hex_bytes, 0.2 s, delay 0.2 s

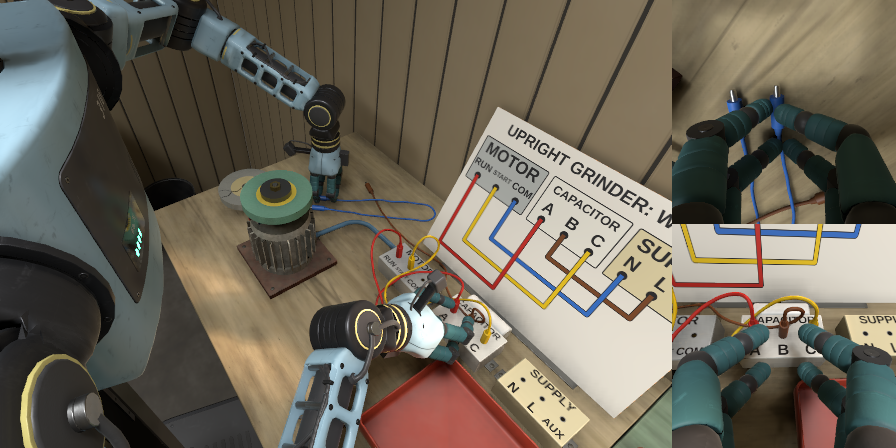R 163 558 333, 71 58 40, 52 -6 -85, 22, tips 19 -19 131, 19 19 131, -19 20 131, -19 -20 131. L -32 636 715, -2 100 0, 22 0 98, 1, tips 18 0 125, 19 -16 133, -19 -9 131, -19 7 130. Base. Camera 1453, -1 72 70, 100 2 0

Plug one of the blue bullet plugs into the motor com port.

800800800800800800CC7800800800800800800800800800800800800800800800800800800B647FF89580C800800800800800800800800800800800800
